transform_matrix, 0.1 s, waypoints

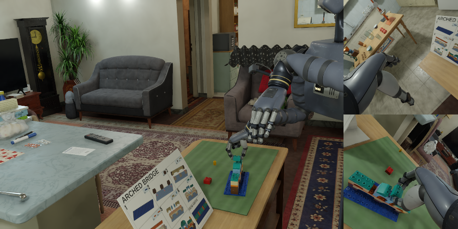R 342 -307 140, 3 -3 -100, 80 -59 4, 25, tips 15 25 124, 23 65 125, 6 65 125, -10 42 56, -22 41 51. L 532 162 445, 0 0 -100, -91 -42 0, 96, tips 15 12 123, 21 -106 124, 4 -106 125, -13 -107 122, -28 -104 102. Base. Camera 1082 935 792, -31 -90 -29, -94 35 -6
right matrix: 0.594 0.804 0.027 0.342 0.805 -0.593 -0.025 -0.307 -0.004 0.037 -0.999 0.140; gripper: 0.025; thumb: 0.015 0.025 0.124; index: 0.023 0.065 0.125; middle: 0.006 0.065 0.125; ring: -0.010 0.042 0.056; little: -0.022 0.041 0.051
left matrix: 0.424 -0.906 0.001 0.532 -0.906 -0.424 -0.002 0.162 0.002 0.000 -1.000 0.445; gripper: 0.096; thumb: 0.015 0.012 0.123; index: 0.021 -0.106 0.124; middle: 0.004 -0.106 0.125; ring: -0.013 -0.107 0.122; little: -0.028 -0.104 0.102
base: 0.000 0.000 0.000

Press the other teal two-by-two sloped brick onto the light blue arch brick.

right matrix: 0.582 0.813 0.030 0.341 0.813 -0.581 -0.020 -0.307 0.001 0.036 -0.999 0.126; gripper: 0.011; thumb: 0.018 0.056 0.113; index: 0.021 0.050 0.120; middle: 0.005 0.049 0.118; ring: -0.010 0.041 0.056; little: -0.021 0.041 0.052
left matrix: 0.424 -0.906 0.005 0.532 -0.906 -0.424 -0.007 0.162 0.009 -0.002 -1.000 0.445
